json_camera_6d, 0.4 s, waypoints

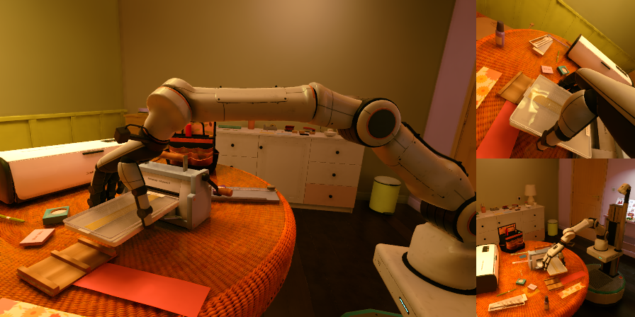R -274 129 560, -7 98 19, -91 -14 40, 136, tips 21 -17 174, 30 152 175, 6 149 177, -18 150 172, -40 145 147. Base. Camera 363, 5 -97 -24
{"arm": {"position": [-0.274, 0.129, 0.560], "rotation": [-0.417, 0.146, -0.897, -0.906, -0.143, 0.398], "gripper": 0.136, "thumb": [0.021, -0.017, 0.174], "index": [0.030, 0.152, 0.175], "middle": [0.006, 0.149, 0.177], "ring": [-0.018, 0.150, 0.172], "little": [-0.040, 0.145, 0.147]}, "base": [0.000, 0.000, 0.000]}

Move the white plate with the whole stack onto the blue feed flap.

{"arm": {"position": [-0.298, 0.122, 0.575], "rotation": [-0.428, 0.151, -0.891, -0.901, -0.154, 0.406], "gripper": 0.131, "thumb": [0.021, 0.024, 0.179], "index": [0.029, 0.127, 0.181], "middle": [0.006, 0.137, 0.178], "ring": [-0.017, 0.144, 0.173], "little": [-0.040, 0.145, 0.147]}, "base": [0.000, 0.000, 0.000]}
